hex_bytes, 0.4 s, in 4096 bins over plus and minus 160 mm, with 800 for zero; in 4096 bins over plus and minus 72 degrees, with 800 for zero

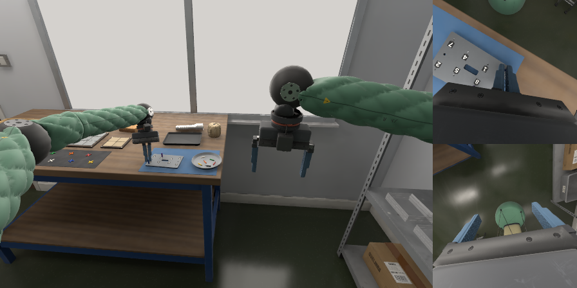R 158 322 462, 0 100 0, 98 0 -19, 110. L -306 522 828, 11 86 -50, -98 1 -20, 5. Camera 552, 0 47 88, 100 0 0

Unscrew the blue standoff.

80180280280080080100080280380D9567F65ACFF6
